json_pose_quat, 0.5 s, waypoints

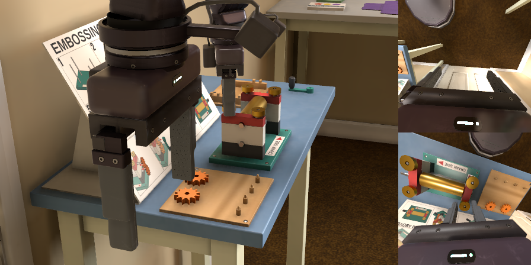R 555 -150 110, 0 0 -100, -37 93 0, 33. L 433 420 242, 0 0 -100, 0 100 0, 110. Base. Camera 239 812 484, 34 -86 -39, -93 -35 -2
{"right": {"position": [0.555, -0.150, 0.110], "rotation": [0.002, 0.187, -0.982, -0.001], "gripper": 0.033}, "left": {"position": [0.433, 0.420, 0.242], "rotation": [0.001, 0.000, -1.000, 0.001], "gripper": 0.110}, "base": [0.000, 0.000, 0.000]}

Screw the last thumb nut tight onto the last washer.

{"right": {"position": [0.555, -0.149, 0.110], "rotation": [0.004, 0.667, -0.745, 0.000]}, "left": {"rotation": [0.000, 0.000, -1.000, 0.001]}}
